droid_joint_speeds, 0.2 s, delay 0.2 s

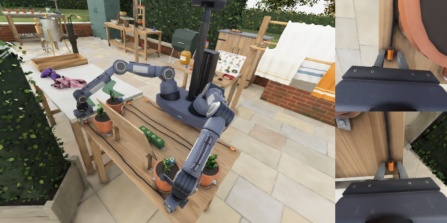R joints 25 71 11 42 -41 63 -94, 627 -437 16, -1 -14 -99, 100 0 -1, 34. L joints 26 70 11 44 -24 63 -102, 621 380 16, 0 -14 -99, -100 -1 0, 34. Torso joints 531. Base. Camera 929 543 759, -64 -51 -57, -67 74 8

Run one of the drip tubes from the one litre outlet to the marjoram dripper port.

[0.00, 0.01, 0.00, -0.01, 0.00, 0.00, 0.00, 1.00, 0.00, 0.01, 0.00, -0.01, 0.00, -0.01, 0.00, 1.00, -0.001, 0.000, 0.000, 0.00]
